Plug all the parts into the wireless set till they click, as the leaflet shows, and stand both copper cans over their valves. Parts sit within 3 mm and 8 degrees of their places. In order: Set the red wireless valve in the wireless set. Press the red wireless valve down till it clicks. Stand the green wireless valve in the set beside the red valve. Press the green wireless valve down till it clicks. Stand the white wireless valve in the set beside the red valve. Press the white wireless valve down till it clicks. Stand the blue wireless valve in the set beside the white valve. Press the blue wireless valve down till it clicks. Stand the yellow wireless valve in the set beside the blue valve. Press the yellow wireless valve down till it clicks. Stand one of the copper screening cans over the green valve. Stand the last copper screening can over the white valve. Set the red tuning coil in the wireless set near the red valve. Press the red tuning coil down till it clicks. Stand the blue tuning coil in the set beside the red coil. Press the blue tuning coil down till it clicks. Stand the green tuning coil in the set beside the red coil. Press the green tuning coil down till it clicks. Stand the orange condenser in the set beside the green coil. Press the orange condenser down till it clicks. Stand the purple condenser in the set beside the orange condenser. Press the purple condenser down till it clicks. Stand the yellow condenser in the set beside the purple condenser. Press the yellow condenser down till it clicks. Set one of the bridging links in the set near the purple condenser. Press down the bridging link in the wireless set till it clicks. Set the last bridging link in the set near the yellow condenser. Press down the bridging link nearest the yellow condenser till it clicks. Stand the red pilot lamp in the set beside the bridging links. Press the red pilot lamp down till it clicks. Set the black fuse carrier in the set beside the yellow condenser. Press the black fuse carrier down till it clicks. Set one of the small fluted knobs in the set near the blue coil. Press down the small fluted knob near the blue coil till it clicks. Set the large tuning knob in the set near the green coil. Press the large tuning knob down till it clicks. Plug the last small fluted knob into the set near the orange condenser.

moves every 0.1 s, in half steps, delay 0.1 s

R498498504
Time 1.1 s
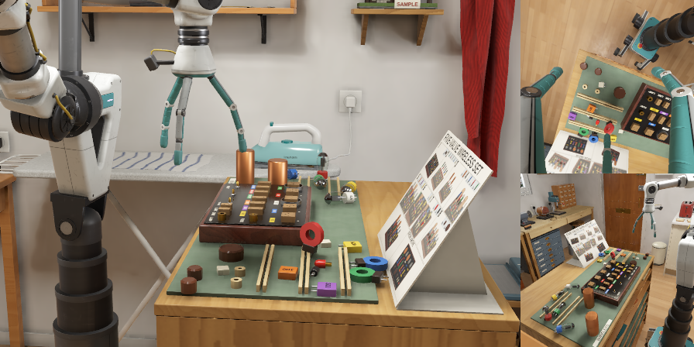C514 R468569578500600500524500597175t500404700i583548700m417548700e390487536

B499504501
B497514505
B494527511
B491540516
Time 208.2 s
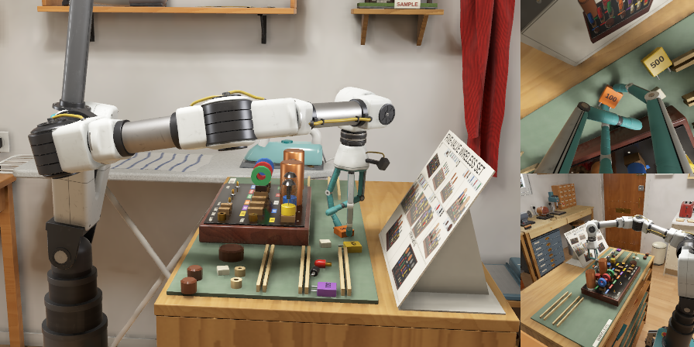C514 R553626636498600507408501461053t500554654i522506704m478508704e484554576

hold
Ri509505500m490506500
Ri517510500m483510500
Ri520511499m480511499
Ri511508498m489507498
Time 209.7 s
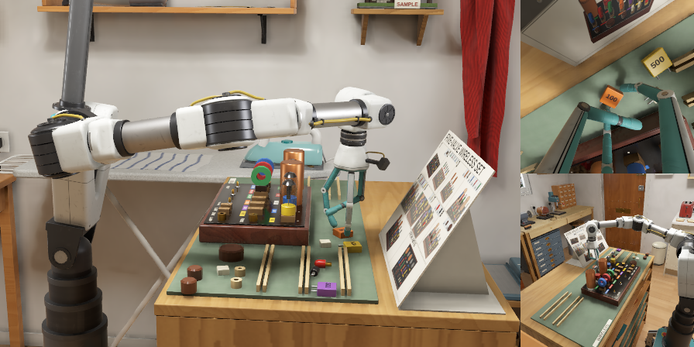C514 R553626636498600507409501460067t500554654i529516700m471516700e484554576

R498462497518446502500
R501464494527424500500
R501464492533408498500
R502466489537400493500
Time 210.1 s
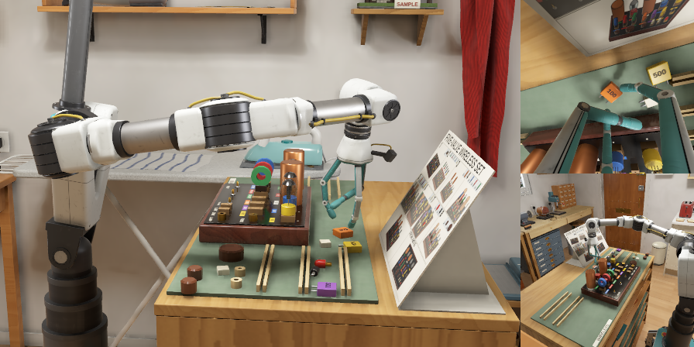C514 R553620636494599516425506434067t500554654i529516700m471516700e484555574

R501468487542396490500
R501468484544396486500
R502470482546398482500
R500472480545406477500
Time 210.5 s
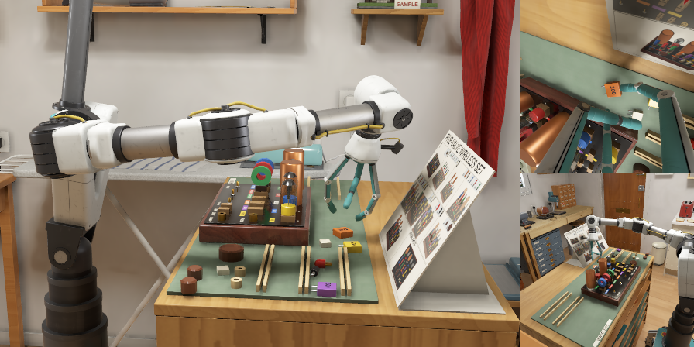C514 R553614635485594532473528408067t500554654i529516700m471516700e484560572

R499478481542416477500
R497490485538428478500
R494506492534440478500
R494522502526456484500
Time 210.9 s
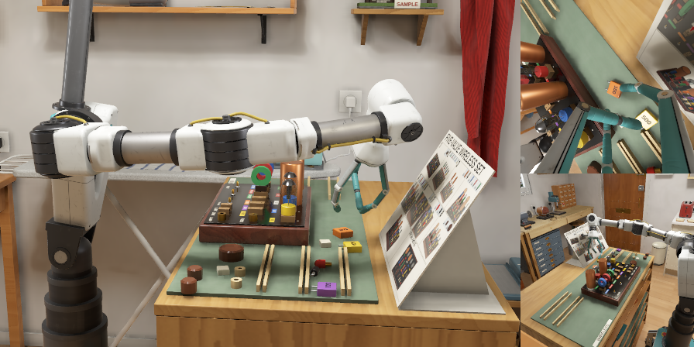C514 R553611632479587545520549415067t500554654i529516700m471516700e484564572

R494530505516472488500
R495524506
hold
hold
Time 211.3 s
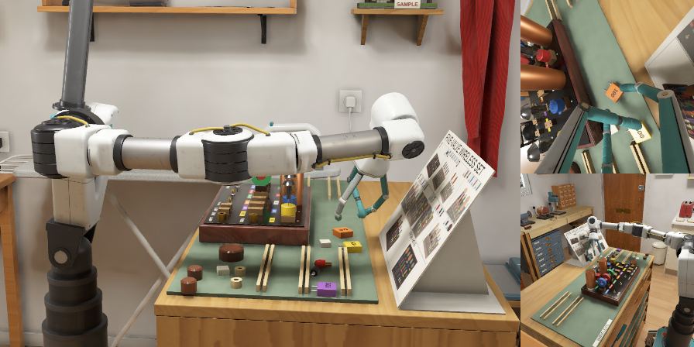C514 R552615633476584550536555425067t500554654i529516700m471516700e484569571

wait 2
R496504505
R493512507
R493524510500502500500
R491534511
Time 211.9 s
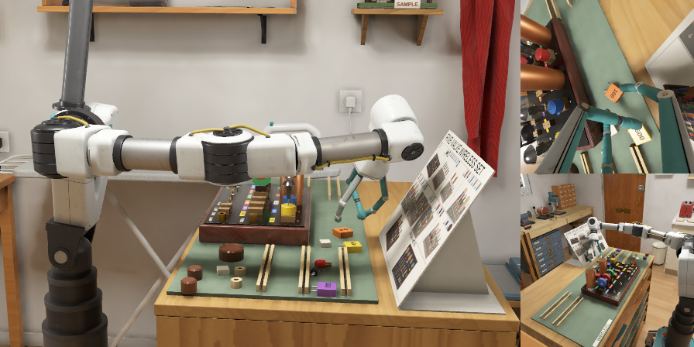C514 R552616633477584550536555425067t500554654i529516700m471516700e484570570

R491540514500504500500
R491542514
R492536513
R494526509
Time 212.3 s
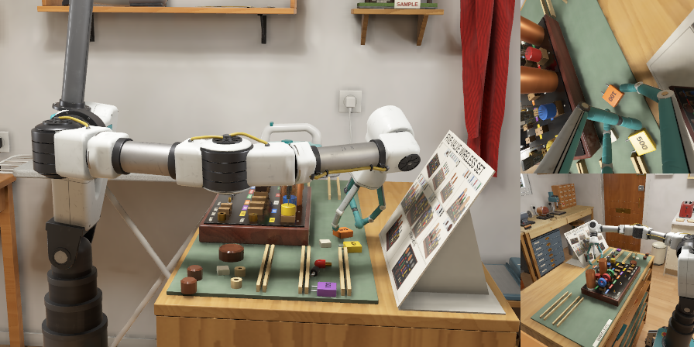C514 R551623635477584550535555424067t500554654i529516700m471516700e483574568

R495516506
hold
hold
hold
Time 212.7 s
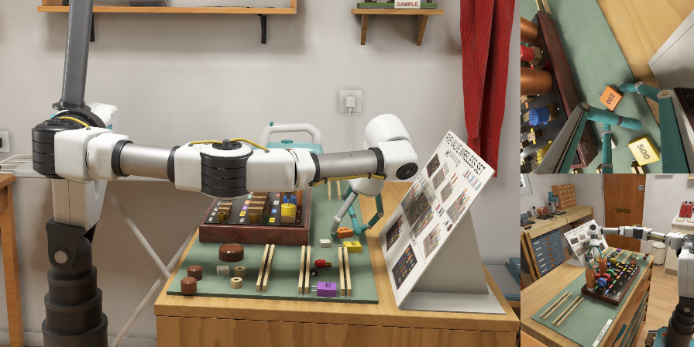C514 R550626636477584550535555424067t500554654i529516700m471516700e483576568

Ri488494500m512494500
Ri483491501m517491501
Ri483490500m517491500
Ri482491499m518491499
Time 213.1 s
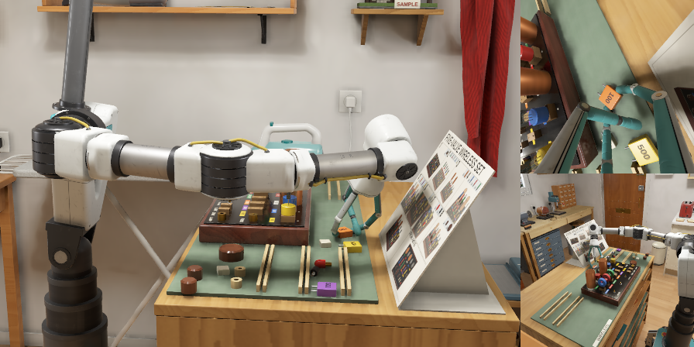C514 R550627636477584550535555424056t500554654i522511702m478511702e483576568

Ri477492496m522492497
Ri476495496m523494497
Rm523496495
Ri478498495m523497495
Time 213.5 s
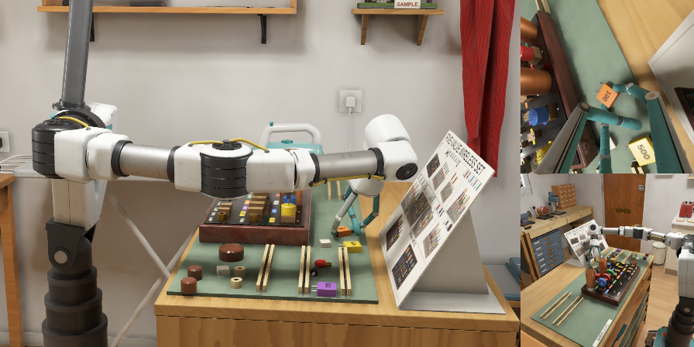C514 R550627636477584550535555424053t500554654i521506704m478507705e483576568

hold
hold
R497478502498502501500
R497456502499510506500
R496418501496530515500e500458500
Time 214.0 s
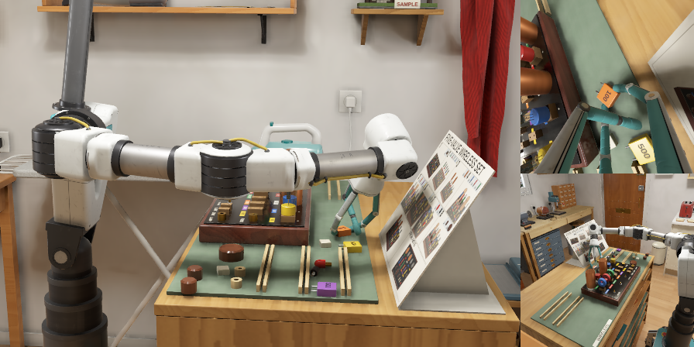C514 R550625636477584550534555424053t500554654i521507704m478507705e483575568

R494390499493552527500
R493364497490576541500
R490350497490592551500
R489348498490602559500
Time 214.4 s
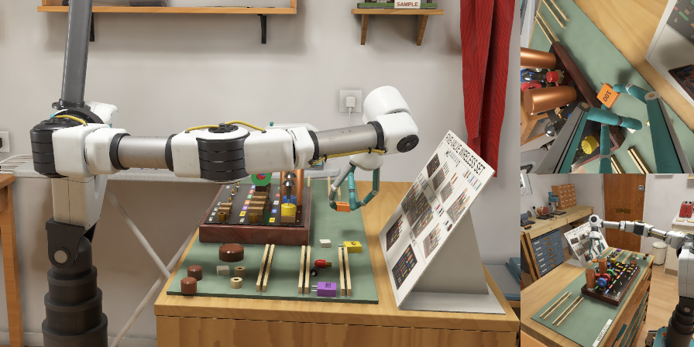C514 R550608636480582554501555416053t500554654i521507704m478507705e482567567

R483350500491606563500
R470362507494606566500
R453374517494606571500
R431396528495606572500e458458439
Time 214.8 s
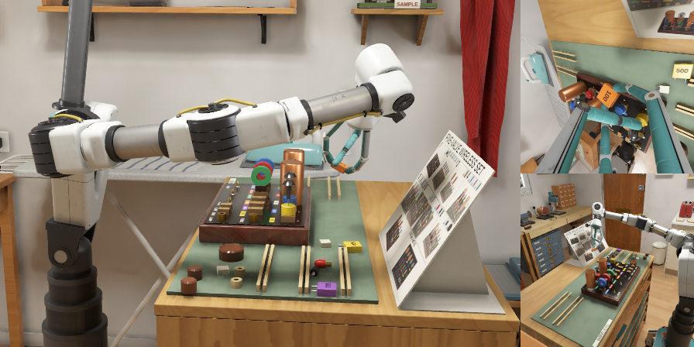C514 R548584637486578560438540433053t500554654i521507704m478507705e480557563

R412416539498604576500e450466427
R395440546501602576500e443474418
R387460552503600579500e439482418
R381480554504600581500
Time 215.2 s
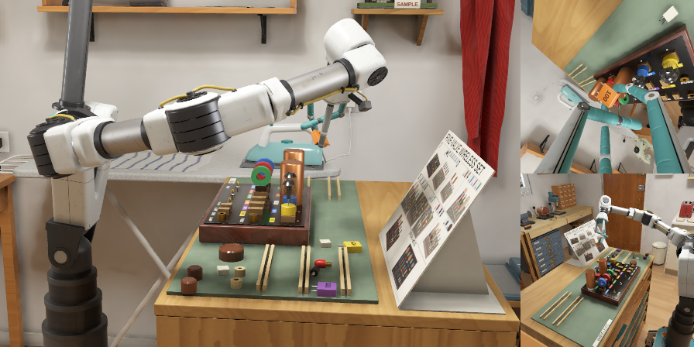C514 R535571643491574566402506481053t500554654i521507704m478507705e472550552

R378494556506598584500
R374508558508596586500
R377520559510594586500
R387538555511586583500
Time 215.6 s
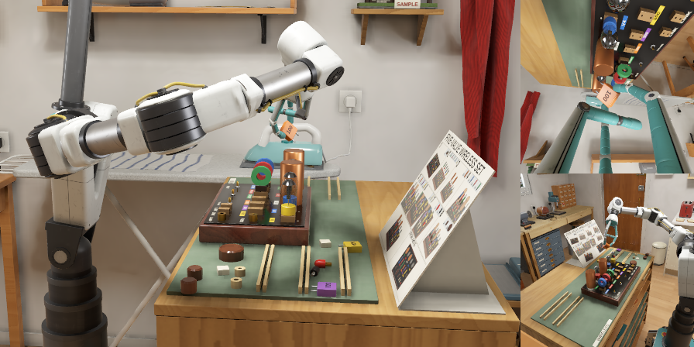C514 R516570652497569572414462533053t500554654i521507704m478507705e461548539

R402558546512580578500
R429586531512572575500
R457608519513570572500e464532460
R477624509513564569500e474540467
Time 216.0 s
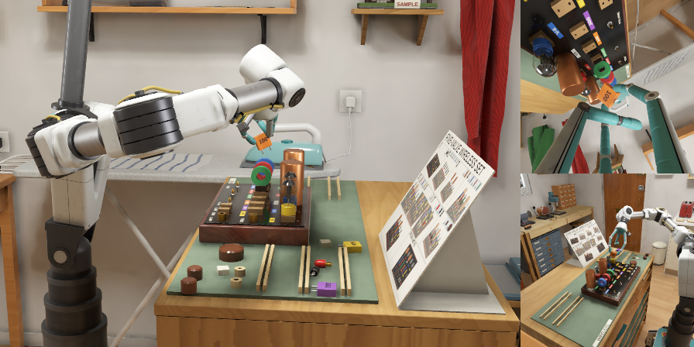C514 R502580659502564577459430559053t500554654i521507704m478507705e453548531

R488628504513556562500e480546472
R493612500508540546500
R496586501505524528500
R497552502
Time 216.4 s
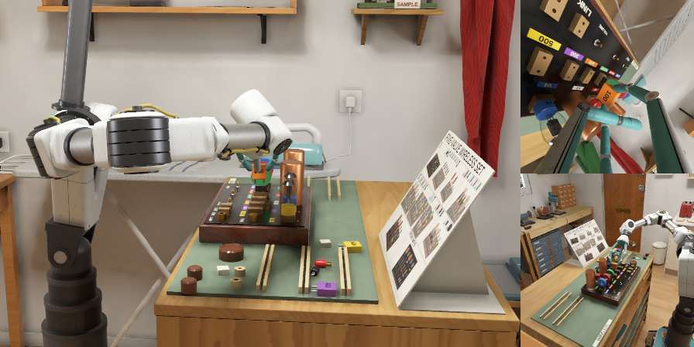C514 R500599660505560580502420560053t500554654i521507704m478507705e449554527

hold
hold
hold
hold
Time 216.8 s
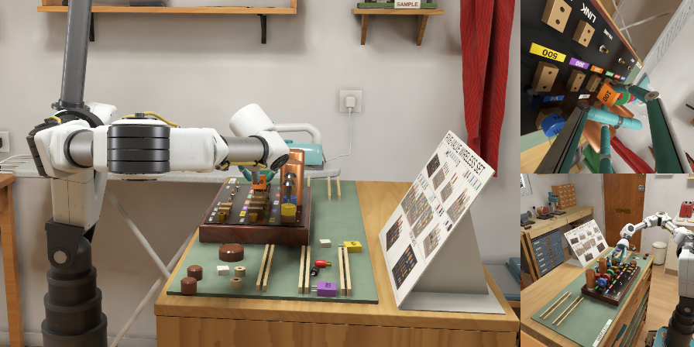C514 R500604660506559580506420559053t500554654i521507704m478507705e449557526

R498500501502500499500
R500504500511498495500
R499510498519496492500
R498512497517498493500
R499510498
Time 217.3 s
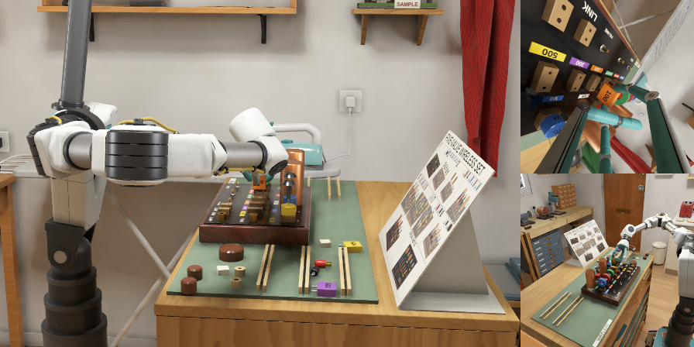C514 R500605660506556583504417555053t500554654i521507704m478507705e448561525

R498508501
R497508502502500499500
R497508502
R497508502
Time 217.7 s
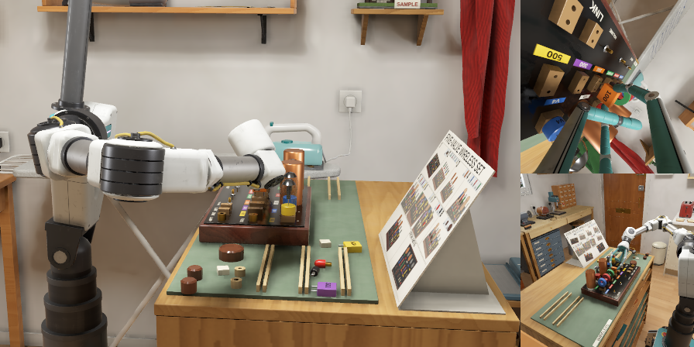C514 R500606659507552585502414552053t500554654i521507704m478507705e447565523

R498506504
R500508503
R500508503
R498508501
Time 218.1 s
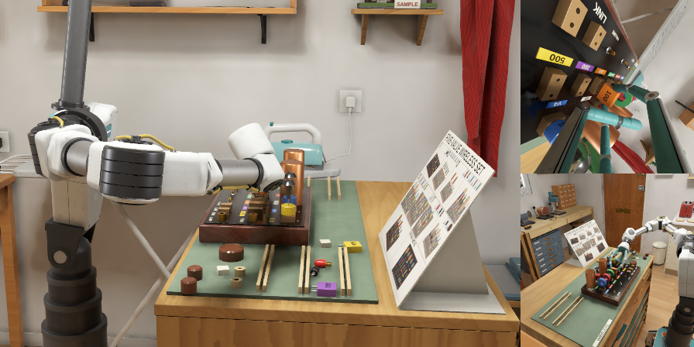C514 R500608659507551586502414551053t500554654i521507704m478507705e447566523

R497506502
R497506502
R497508502
R500508503
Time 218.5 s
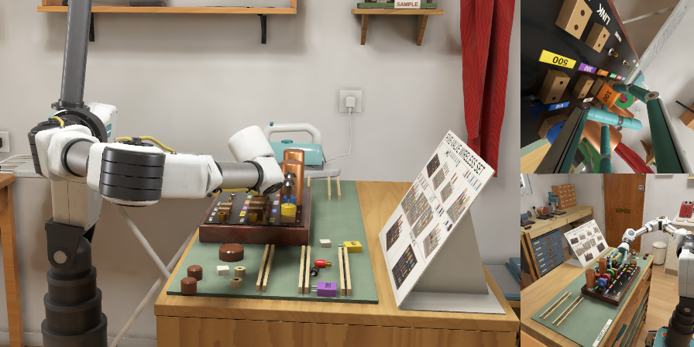C514 R500609659507551586502414551053t500554654i521507704m478507705e447567523

R500508503
R500510503
R500498503
hold
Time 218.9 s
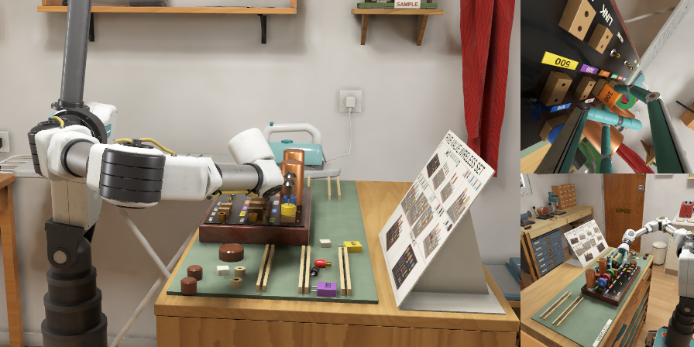C514 R500610659507551586502414551054t500554654i522510704m478509705e447567523

R498496504
hold
hold
hold
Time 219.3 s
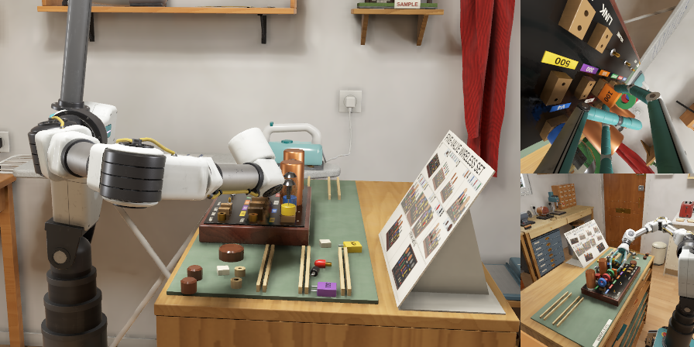C514 R500610659507551586502414551054t500554654i522509704m478509705e447567523

Ri501502500m499502500
Ri512507500m488507500
Ri517510499m483510499
Ri515509499m485509499
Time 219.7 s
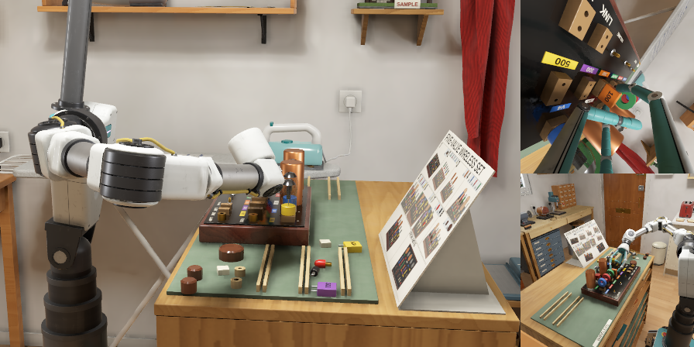C514 R500610659507551585502414551063t500554654i528513705m472513705e447567523

Ri501502497m499502497
Ri493498497m507499497
Ri492497497m508498497
Rm504499498
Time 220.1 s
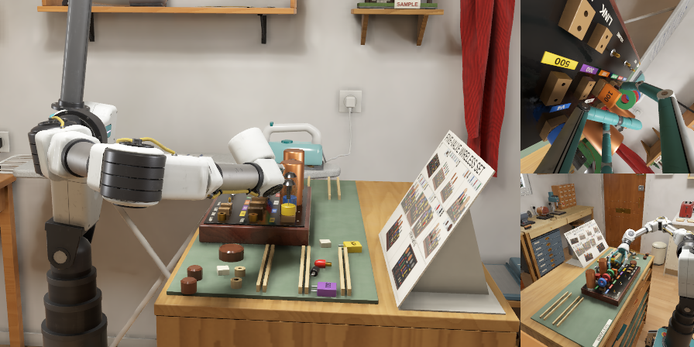C514 R500610659507551585502414551071t500554654i532517701m468517702e447567523

Ri498500499m502500498
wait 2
R497486500496498498500
R496474495486498495500
R495462494472496488500
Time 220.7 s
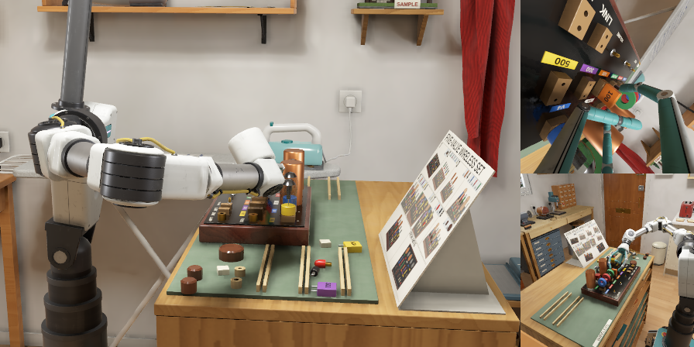C514 R500610659507552585502414552067t500554654i529517700m471517700e447567523

R494456495454494481500
R488452501438490476500
R482454506426486472500
R477458512419484472500
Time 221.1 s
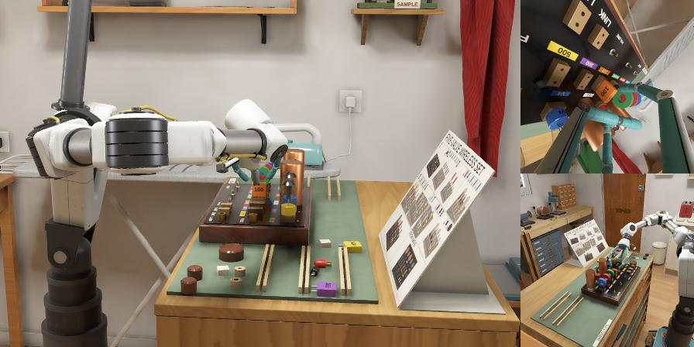C514 R500605657509567574493427568067t500554654i529517700m471517700e449551527

R474464516418482475500
R474476519423482479500
R477488519432482485500e520382634
R483504514449486490500
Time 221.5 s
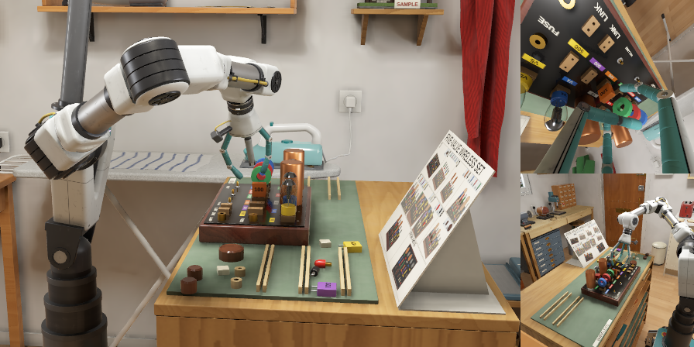C514 R496601657514591540477464591067t500554654i529517700m471517700e455524547

R490516510466490495500
R495520504
R498518501
R497514500497500500500
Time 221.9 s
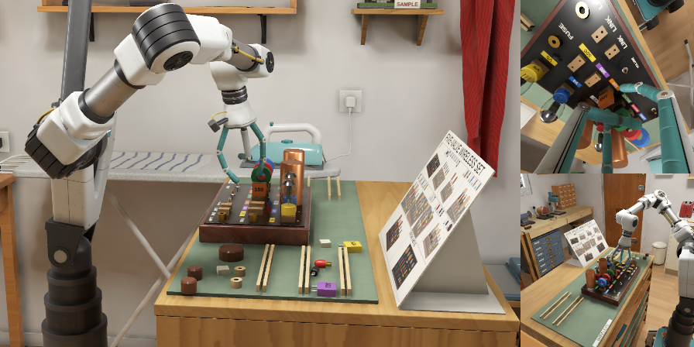C514 R494603658516597518470487594067t500554654i529517700m471517700e457514561

R497512502
R497514502
R498516504
R498516504
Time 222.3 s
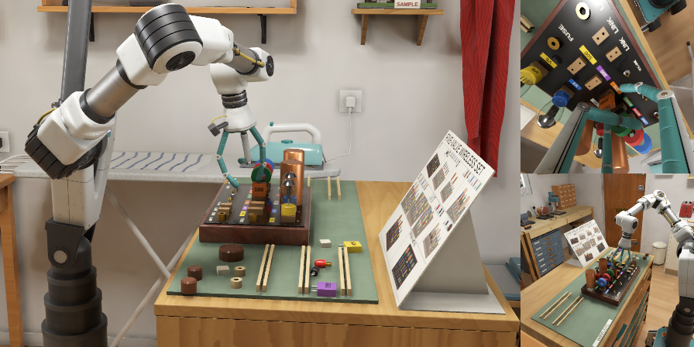C514 R494605657516597517470488595067t500554654i529517700m471517700e458514562

R497516502
R498520501
R498522501m501499502
R498526501m502499503
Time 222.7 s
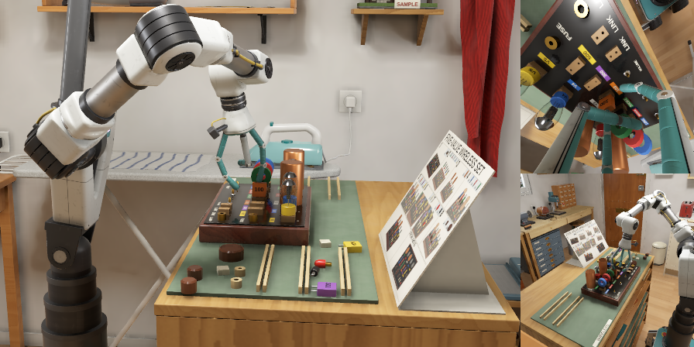C514 R494606658518597518470488594068t500554654i529517700m470517698e458514562

R498528501m503498505
R498528501m506497505
Rm510496505
Rm509497505
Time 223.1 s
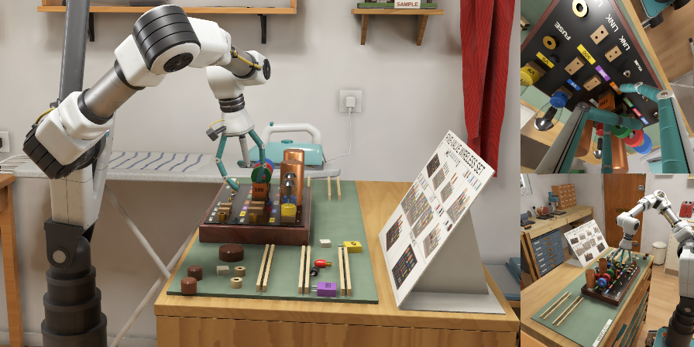C514 R494607658519596520470487594067t500554654i529517700m471516699e458515561

Rm508498504
Rm506500504
Rm504502502
R498522501m503503501
R498504501m501504501
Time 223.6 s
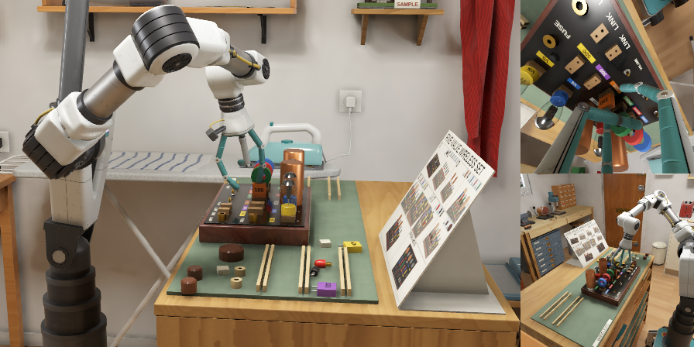C514 R495606658520596521470486594066t500554654i529517700m473515700e458515561

R499480498490494507500m500505501
R499454498491484504500m499504501
R504442485490470500500m498503500
R511450460488454497500m498498499
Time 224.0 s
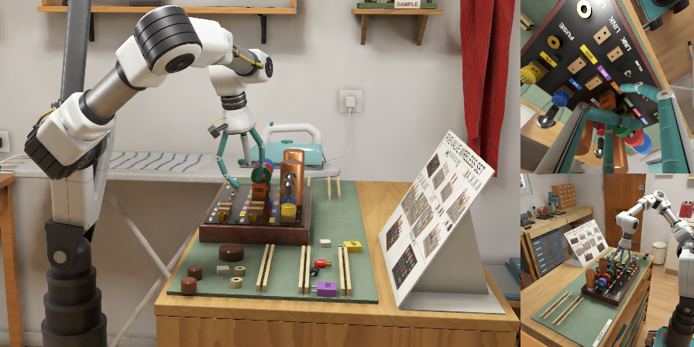C514 R495604657517597518467488594067t500554654i529517700m472520700e458515562

R521470430485434493500m499497499
R529488407483414490500e485550425
R533496395481398487500m500498500
R535502391478388486500
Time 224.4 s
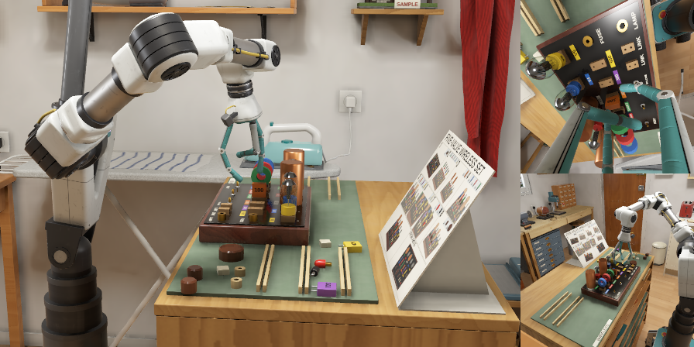C514 R498598648515598516439496579068t500554654i529517700m471518699e456519554

R534506394478382486500
R535508398478380486500e486562439
R533508402479380488500e482554444
R531508406479378488500e482550451
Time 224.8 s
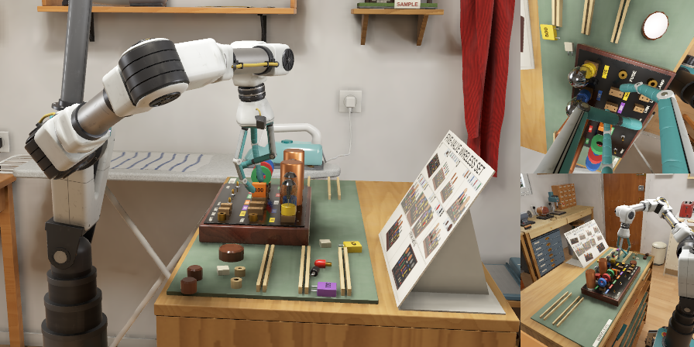C514 R503599630512598514404508527067t500554654i529517700m471517700e453529542

R529510407480378490500e482550454
R531510409481378491500e482548458
R531510409481378491500e482546461
R530510412483376493500e484540467
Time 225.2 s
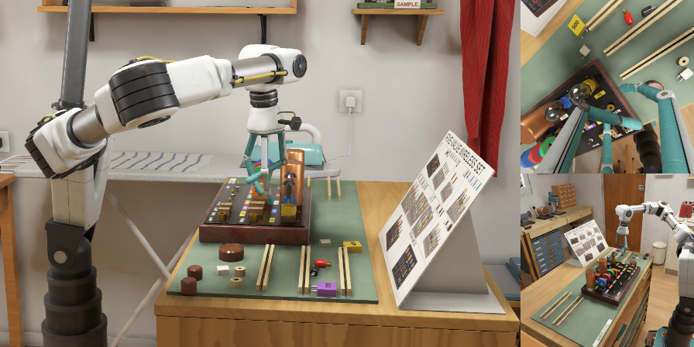C514 R508601614510599511409514460067t500554654i529517700m471517700e450536534

R530510412483376493500e483536470
R530510412485376493500e486538473
R529510410486376495500e484534474
R528512409488376497500e485534476
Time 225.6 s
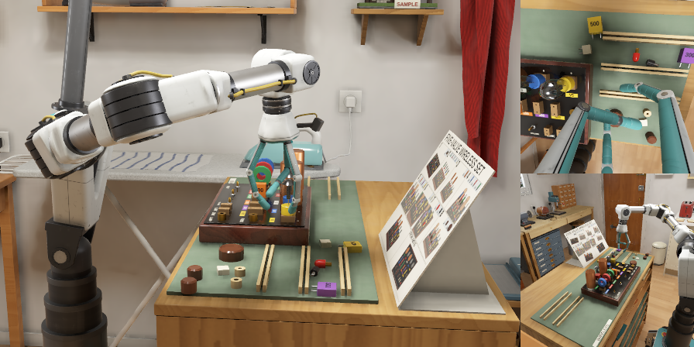C514 R514603599507599508456511411067t500554654i529517700m471517700e448542530

R529512407488376497500e488532479
R531512406488376497500e490530483
R533514402489376498500e491528484
R535516398490376500500e493524487
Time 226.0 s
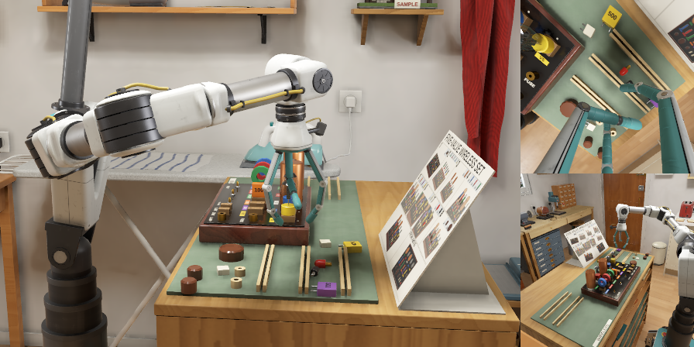C514 R518605584504600506523505403067t500554654i529517700m471517700e446547526

R534518394490378500500e495522489
R536520390491378501500e498520494
R534522394491388501500e502516496
R533526402494402502500
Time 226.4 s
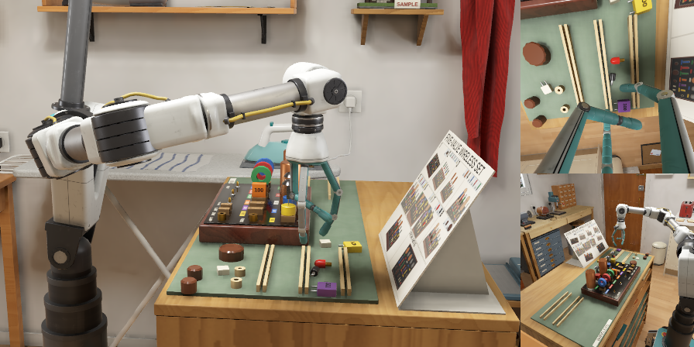C514 R524608566502600503579501439067t500554654i529517700m471517700e445551524

R524532424496426501500
R515538452496452501500
R505536476497472500500
R501524492
